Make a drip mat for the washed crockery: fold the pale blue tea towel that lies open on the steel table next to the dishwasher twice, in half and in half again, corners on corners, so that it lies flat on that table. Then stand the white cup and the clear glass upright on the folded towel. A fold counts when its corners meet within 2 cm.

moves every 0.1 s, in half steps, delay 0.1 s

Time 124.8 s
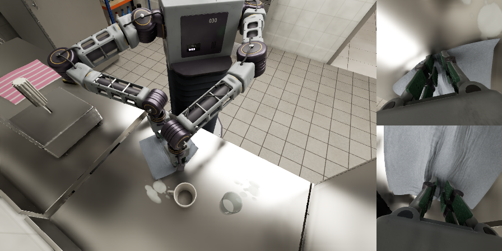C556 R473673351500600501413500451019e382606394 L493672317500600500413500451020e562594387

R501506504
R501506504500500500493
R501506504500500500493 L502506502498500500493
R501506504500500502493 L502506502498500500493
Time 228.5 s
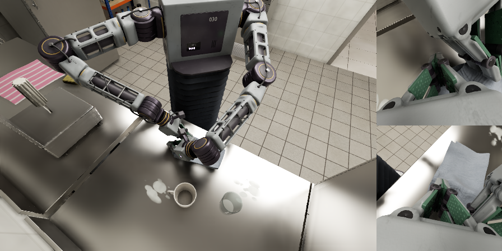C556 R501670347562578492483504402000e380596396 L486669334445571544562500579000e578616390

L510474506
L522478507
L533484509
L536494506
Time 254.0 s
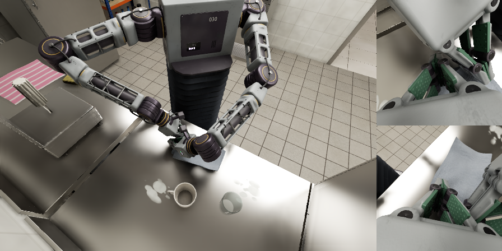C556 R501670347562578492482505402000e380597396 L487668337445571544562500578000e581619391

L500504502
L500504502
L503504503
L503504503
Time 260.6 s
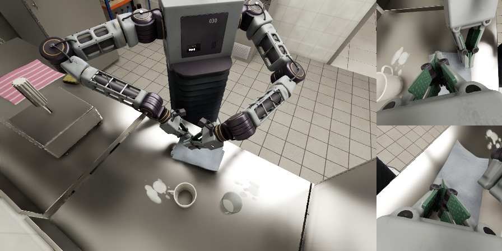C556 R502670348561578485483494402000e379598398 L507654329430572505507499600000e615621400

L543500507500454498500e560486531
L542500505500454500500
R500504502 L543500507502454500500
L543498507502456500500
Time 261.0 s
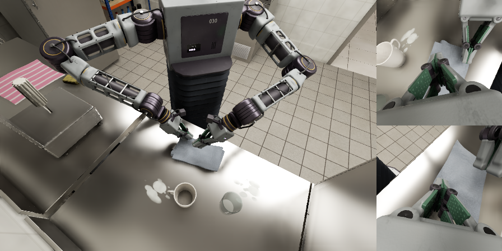C556 R502670348561578485483494402000e379598398 L516655330434572481472499596000e629619407

L543498507502456500500
L544500506502454498500
L543502507500454498500
L541510509500454500500
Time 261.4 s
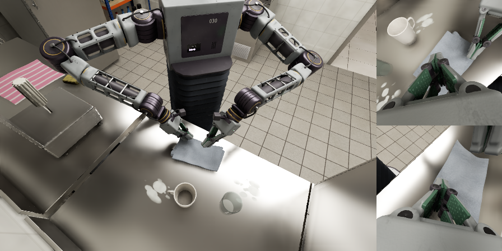C556 R502670348561578485483494402000e379598398 L525655331444573461442499581000e638617414

R500502502 L540520512502454500500
L536528514502454498500
L532530515502454498500e500520510
L526526515500462500500
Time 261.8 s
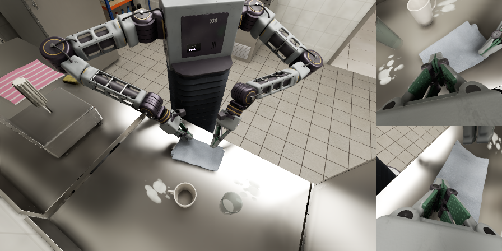C556 R502670348561578485483494402000e379598398 L534659333461574445418500557000e641621418

R500504502 L519518510500474500500
L512508506500486500500
hold
L500498502
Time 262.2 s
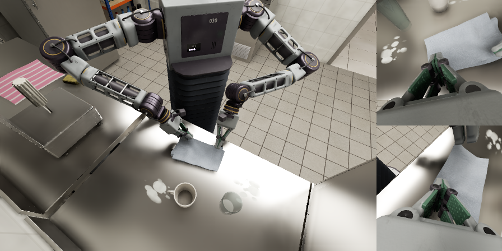C556 R502670348561578485483494402000e379598398 L538664335473574438408500539000e640624420

hold
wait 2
L502500502
R500502502 L506504499
L508506498
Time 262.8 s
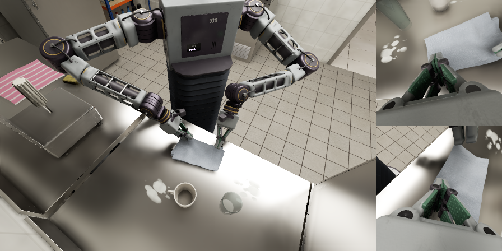C556 R502670348561578485483494402000e379598398 L538664335474574438408500539000e640624420

L508506500
L508508500
L506508501
L502506502
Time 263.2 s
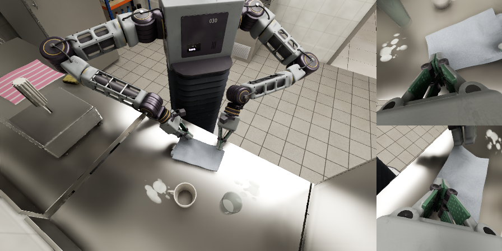C556 R502670348561578485483494402000e379598398 L539666334474574438408500539000e641624421

L500504502
L500504502
L500504502
L500504502
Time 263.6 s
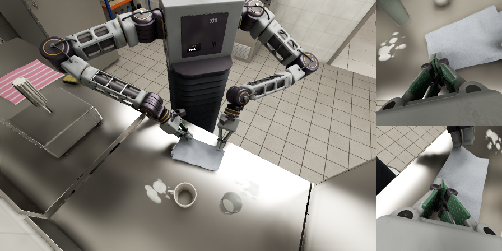C556 R502670348561578485483494402000e379598398 L539668334474574438408500539000e641625421

L500504502
L500504502
L500504502
L500504502
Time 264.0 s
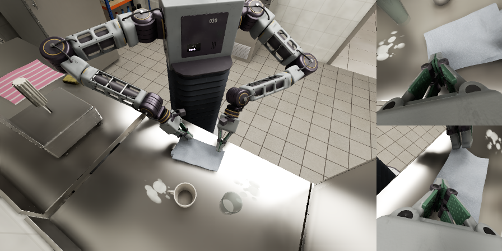C556 R502670348561578485483494402000e379598398 L539669334474574438408500539000e641626422

L501506504
R500504502 L500496502
hold
hold
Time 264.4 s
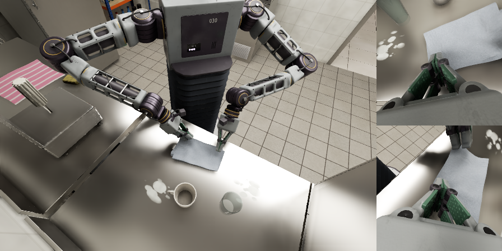C556 R502670348561578485483494402000e379598398 L539669334474574438408500539000e641626422

hold
L502498502
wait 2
L501500504
L502500502
L504500501
L506498499
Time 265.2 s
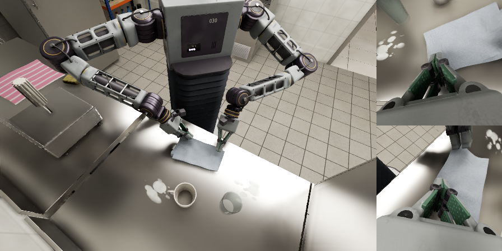C556 R502670348561578485483494402000e379598398 L539669334474574438408500539000e641626422

L508498498
L510500498
L510500498
L510498498
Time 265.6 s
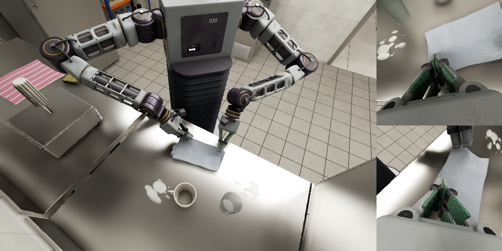C556 R502670348561578485483494402000e379598398 L541670334474574438408500539000e641626422

L508498498
L506498499
L504500501
L502500502500500498500
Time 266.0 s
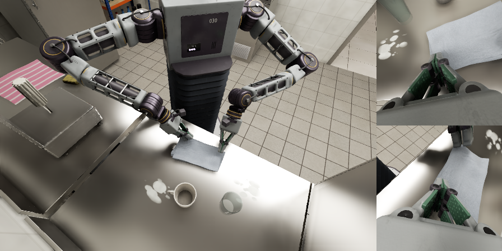C556 R502670348561578485483494402000e379598398 L542670333473574438408500539000e642626423

R501502504
hold
hold
R500496502
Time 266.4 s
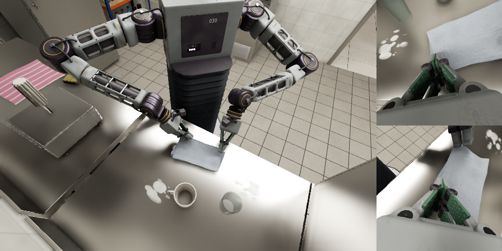C556 R502670348561578485483494402000e379598398 L542670333474574438408500539000e642625423

R498494502500500500523
R489490507502502498500
R476484514501502494540
R459482519500504490534
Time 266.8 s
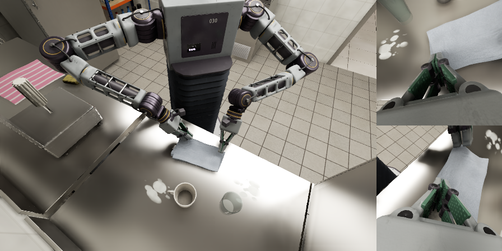C556 R501669348562577485482495402010e378598399 L542670333474574438408500539000e642625423

R448484522501506485532
R443492521501506485500
R441500520501506485523
R441506520501506485500
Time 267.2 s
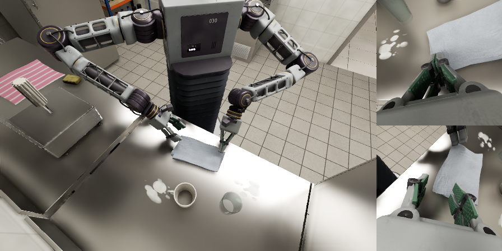C556 R490666352568571482478497403060e371594415 L542670333474574438408500539000e642625423

R442508517501506485500
R456508514500504490500
R472504511500502492500
R487500507
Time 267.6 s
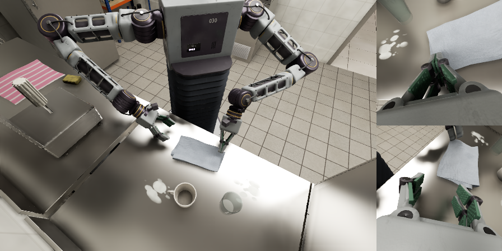C556 R478668355574564479473499404075e367591429 L542670333474574438408500539000e642625423

hold
R500498502
hold
hold
R501486496498496500479 L500492502
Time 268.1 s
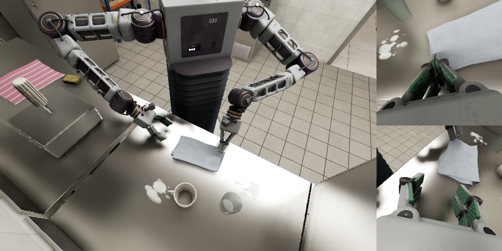C556 R476669356575563479473501404075e367590431 L542670333474574438408500539000e642625423

R499476486498490502463 L500486502
R500468471497482505500 L494476501500502502500
R501464459495476505469 L484470504500506502500
R508468443495468505500 L458470505500512502500
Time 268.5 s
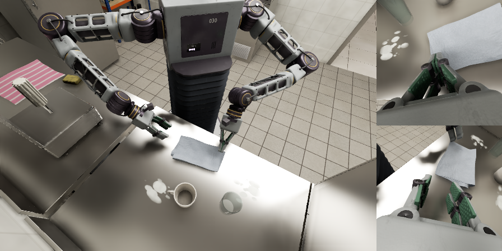C556 R476665352575564484480499402040e367591429 L541667333473574439408500540000e642625422

R514478433495462505481 L430474508501516504500
R518484426495458505500 L412476510501520506500
R520484426493458506490 L406476511501522506500e455498457
R521486432493460506500 L407478513501522506500e453494455
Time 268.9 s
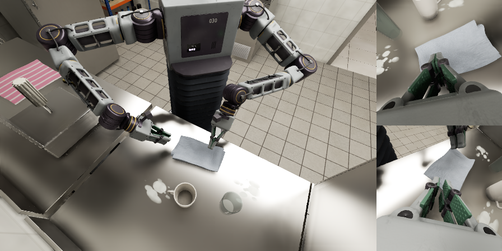C556 R478660338575566502508495400010e372594411 L528662334465574443413497550000e636625416

R525490439495464505495e556502403 L411480514499522506500
R531504454495470505500e555504418 L421490512499518504500
R536510467495478503500e551506433 L433500511501516504500
R531516483497484503500e540510452 L439510512501514504500
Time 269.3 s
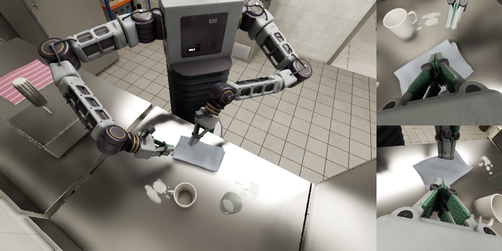C556 R483659323569569520535492407000e384596391 L508659336454573449422494562000e626624407

R522510489498490502500 L447514512499510504500
R512506497 L449516511498508502500
R504500501498500500500 L451518511500510502500
L457514510500508502500
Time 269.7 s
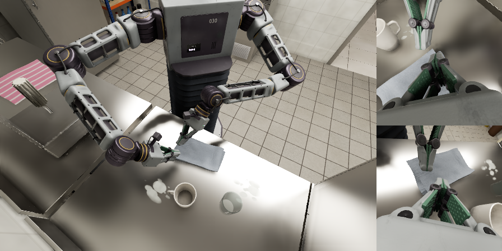C556 R488663320566570526543492410000e390597383 L496663337448572454428492569000e618627404

L473508508500506502500
L489502505
hold
hold
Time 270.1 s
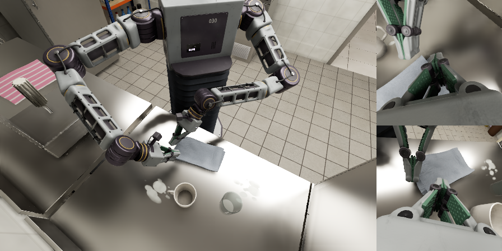C556 R488663320566570525543491410000e389597384 L489665339445572457431491572000e613628402

hold
R505502505 L498502502
R510506506 L496510501
R513508505 L494512501
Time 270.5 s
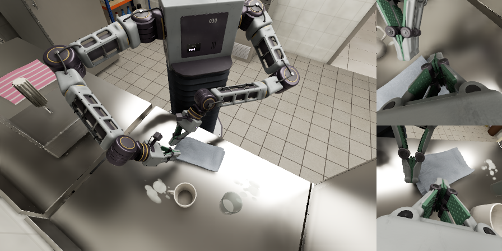C556 R488663321566571525543491410000e390597384 L488666339445572457431491572000e613629402

R513506505 L496510501498498500500
L500506502
hold
hold
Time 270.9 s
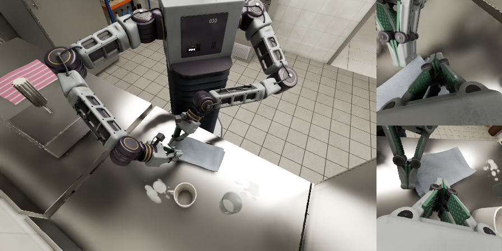C556 R490665321566571525543491410000e390598383 L488669338446571456431491572000e612630402

hold
L500496502
L500498502
L500502502
L501504504
L501502504
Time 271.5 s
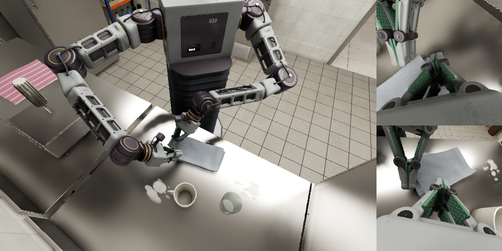C556 R490665321566571525543491410000e390598383 L488669338446571456431491572000e612631402

L502502502
L502502502
L503504503
hold
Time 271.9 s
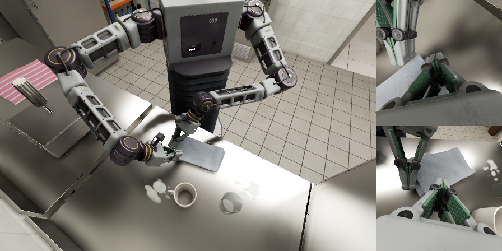C556 R490665321566571525543491410000e390598383 L488670338445571456431491572000e612631403

hold
R503500503
R505502505
R506504507
R505506505
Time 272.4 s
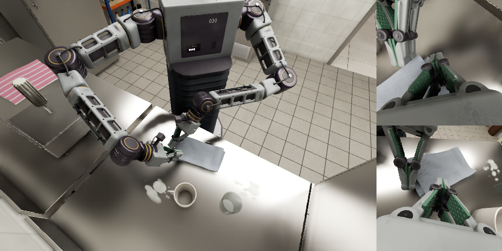C556 R491665321566571525543491410000e390598383 L488670338445571456431492572000e612631403

R503506503
R500506502 L500504502
R500508502
R501508504
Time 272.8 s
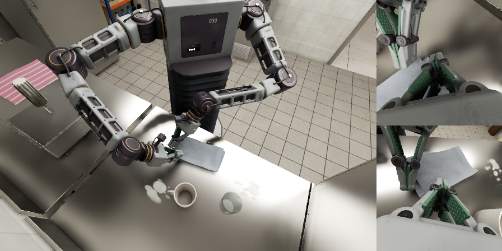C556 R491667322566571525543491410000e391599382 L488670338445571456431492572000e612631403

R501506504
R502502502
R502502502
R502502502 L502502502
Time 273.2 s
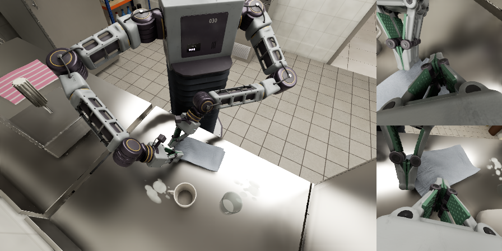C556 R491669322566571525543491410000e391600382 L488670338445571456431492572000e612631403

R500502502
R500502502
R500502502
hold
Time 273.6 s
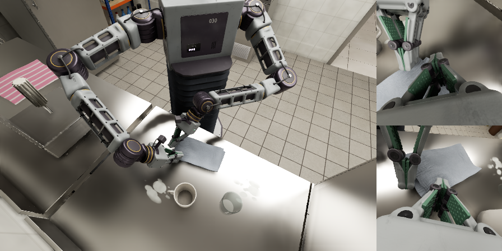C556 R491670322566571525543491410000e391600382 L488670338445571456431491572000e612631403

R500496502
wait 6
R503500503 L501504504
hold
R503500505
R504500507
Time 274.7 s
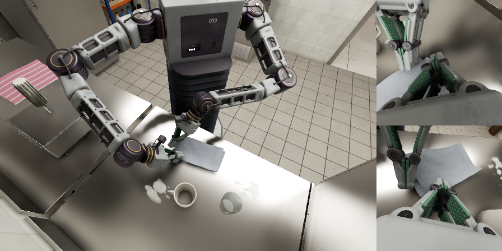C556 R491670322566571525543491410000e391600382 L488670338445571456431492572000e612631403

R504500509
R504502509
R504500507
R504500509
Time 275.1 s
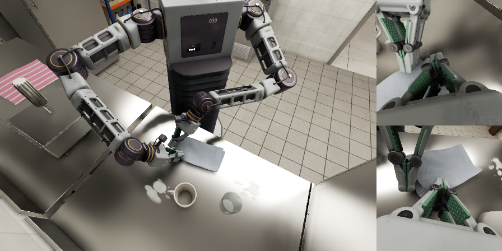C556 R492670323566571525543491410000e391600383 L488670338445571456431492572000e612631403

R506500509
R506500509
R506502509
R504502507
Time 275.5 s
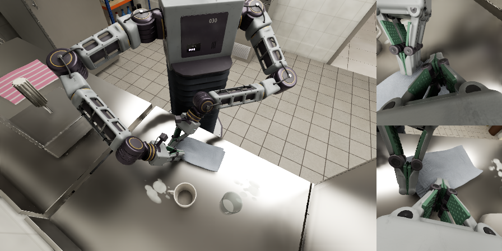C556 R492670324566571525543491410000e391600383 L488670338445571456431492572000e612631403

hold
hold
R501494504
R501490504
R500484502502498500500
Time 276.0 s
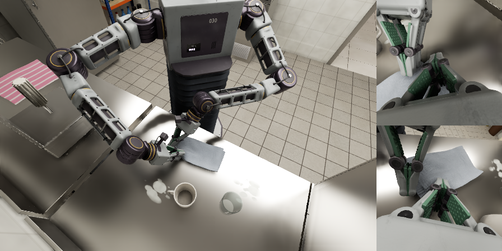C556 R492670325566571525543491410000e390600383 L488670338445571456431492572000e612631403

R498478500 L502502502
R494470499
R490468500
R492472500
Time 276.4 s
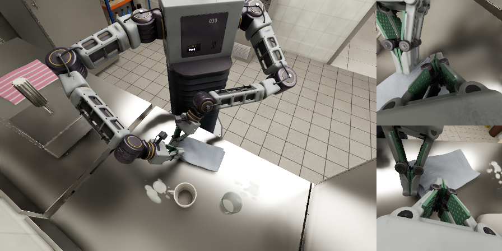C556 R492666324566570526544492410000e390599383 L488670338445571456431492572000e612631403

R494480499
R498488500 L501504504
hold
hold
